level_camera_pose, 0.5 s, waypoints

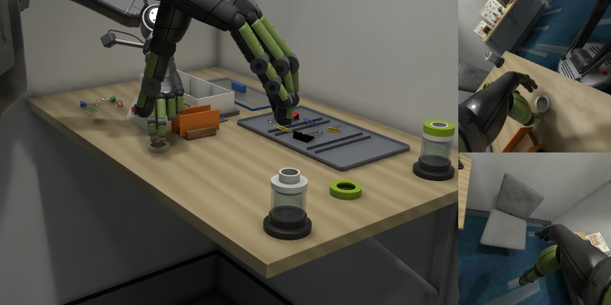R -14 164 529, 0 100 0, 100 0 -1, 96, tips 15 -12 123, 21 106 124, 4 106 125, -13 107 122, -28 104 102. L -147 437 1236, 0 100 0, -16 0 99, 58, tips 15 -10 124, 24 -84 125, 6 -83 125, -10 -40 66, -22 -39 59. Base. Camera 481, 0 37 93, 100 0 0
R497541382500600500600500499096t500500500i500500500m500500500r500500500l500500500 L463609559500600500484500599058t500500500i500500500m500500500r500500500l500500500 B500500500

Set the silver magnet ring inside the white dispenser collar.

L463610560501600500483500599058
